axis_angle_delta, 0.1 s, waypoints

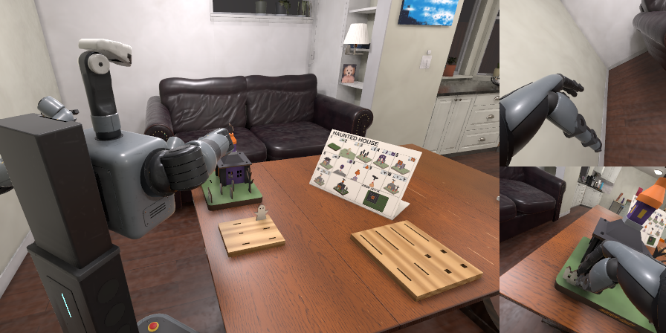R 616 146 69, 26 12 -96, 71 -69 11, 0, tips 17 39 123, 24 55 125, 6 54 124, -14 43 56. L 296 740 273, 11 32 -94, -31 -89 -34, 96, tips 17 13 122, 29 -106 123, 6 -107 125, -18 -107 121. Base. Camera -397 -650 673, 81 42 -42, 46 -89 1

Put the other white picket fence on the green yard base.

right position: 0.0 0.0 -0.1; thumb: 0.6 3.4 -1.8; index: -0.2 -2.0 -0.9; middle: 0.0 -1.5 -0.9; ring: 0.0 0.0 0.0
left position: 0.0 -0.1 0.0; rotation: 0.03 -0.32 -0.95 0.6
base: 0.0 0.0 0.0
